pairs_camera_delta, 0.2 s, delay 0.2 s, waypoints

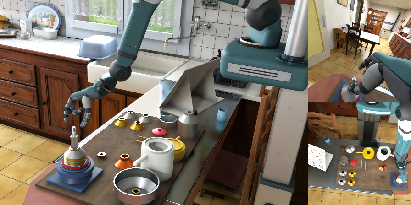R -274 65 1120, -25 97 -5, -90 -22 37, 35, tips 15 12 124, 15 81 125, 6 43 74. Camera 750, 6 -92 -39

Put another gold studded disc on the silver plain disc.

position x=+18 y=-21 z=+28 rotation rx=-0.2 ry=-0.2 rz=-0.5 grip=-1 thumb thumb_x=+0 thumb_y=-1 thumb_z=+0 index index_x=+0 index_y=+0 index_z=+0 middle middle_x=+0 middle_y=+0 middle_z=+0
